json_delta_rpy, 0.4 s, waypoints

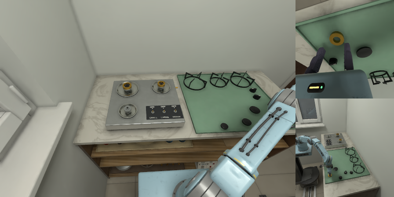R 428 -592 920, 0 0 -100, 0 100 0, 53. Base. Camera 20 180 1541, 68 -4 -73, -5 -100 0

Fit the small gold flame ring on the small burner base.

{"arm": {"position": {"x": -0.2, "y": 0.2, "z": -37.4}}}
